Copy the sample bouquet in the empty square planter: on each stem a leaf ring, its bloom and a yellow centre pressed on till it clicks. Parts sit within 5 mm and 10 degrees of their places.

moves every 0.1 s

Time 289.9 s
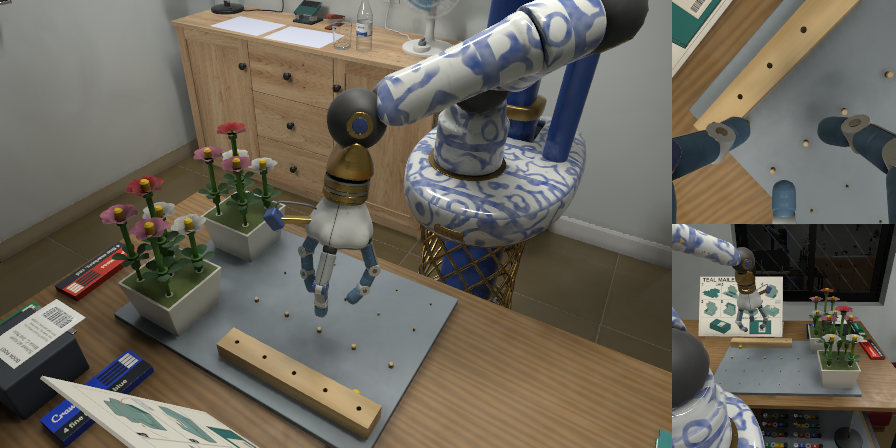C537 R495625377485596477529526592053t500465647i530517647m470517647e579539410

R521522465494514498500
R518519471495512498500
R515519476495510499500
R512523481496507499500e509516493
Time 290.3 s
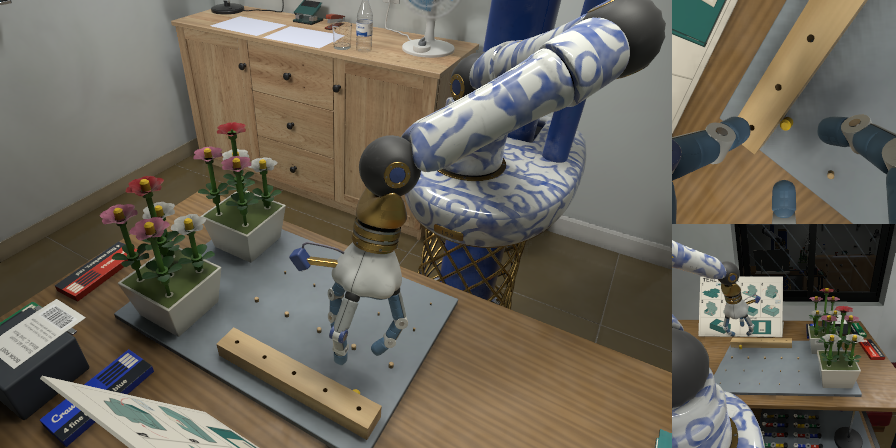C537 R504636362482595473548533582053t500465647i530517647m470517647e585545407

R508526487497505499500e505517492
R504526493498503500500e501514493
R501522498e499510495
R500513501e498506497
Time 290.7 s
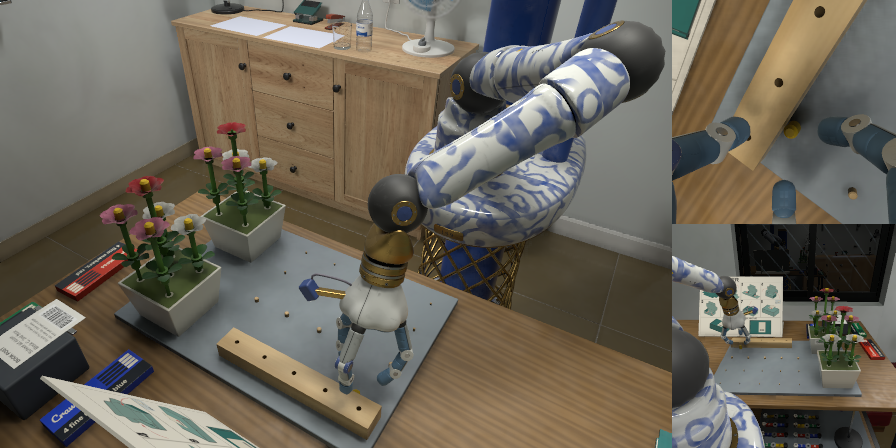C537 R505646360482594472551534579053t500465647i530517647m470517647e586552403

R500504501
hold
hold
Rt500509503i493496500m507496500
Rt500516499
